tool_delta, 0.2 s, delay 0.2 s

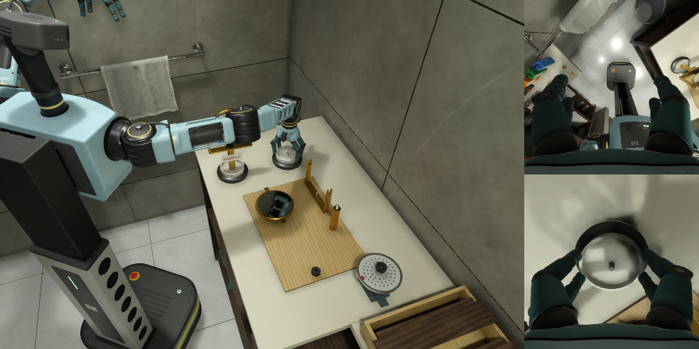R 91 946 1086, 0 100 0, 87 0 -49, 75, tips 19 -46 131, 19 46 132, -19 47 131, -19 -47 131. L -543 472 1264, 0 100 0, 94 0 -33, 112, tips 19 66 131, 19 -66 131, -19 -66 131, -19 66 131. Base. Camera 986, -1 70 71, 100 1 0

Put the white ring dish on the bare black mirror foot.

R500500502500500500518t500489500i500510500m500510500r500490500 L500500500500500500500 B500500500
